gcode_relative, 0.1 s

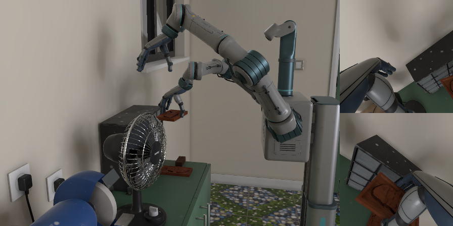R 526 6 312, 0 0 -100, 98 -21 0, 80, tips 15 -2 122, 22 93 122, 4 94 123, -12 93 119, -28 87 105. L 552 178 529, 0 0 -100, -100 0 0, 93, tips 15 10 122, 21 -103 119, 4 -105 123, -13 -106 119, -28 -102 98. Camera 237 1438 639, 20 -96 -22, -98 -20 -1

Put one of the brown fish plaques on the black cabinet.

T1 G91 G1 X14.0 Y-14.8 Z12.3 A0.0 B0.0 C1.3 S65.8
